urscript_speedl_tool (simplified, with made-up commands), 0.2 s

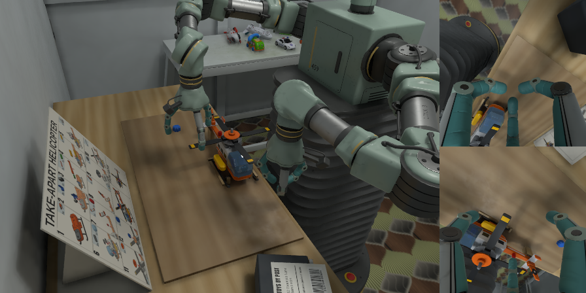R -69 533 810, 0 100 0, -39 0 92, 125, tips 0 -71 147, 61 35 147, -61 35 147. L 158 562 621, -1 100 0, -12 0 -99, 22, tips 0 19 133, 17 -10 132, -16 -9 133. Base. Camera 686, 1 58 81, 100 -2 0

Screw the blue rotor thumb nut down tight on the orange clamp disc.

right: speedl(in_tool([-0.003, 0.050, -0.026, 0.00, 0.00, -0.13]), a=5)
right: rq_move(61)
right: set_thumb([0.000, 0.023, 0.001])
right: set_index([-0.043, -0.027, 0.002])
right: set_middle([0.043, -0.027, 0.002])
left: speedl(in_tool([0.000, 0.000, 0.000, 0.00, 0.00, 0.00]), a=5)
left: rq_move(215)
left: set_thumb([0.000, 0.000, 0.000])
left: set_index([0.000, 0.000, 0.000])
left: set_middle([0.000, 0.000, 0.000])
set_base([0.000, 0.000, 0.00])
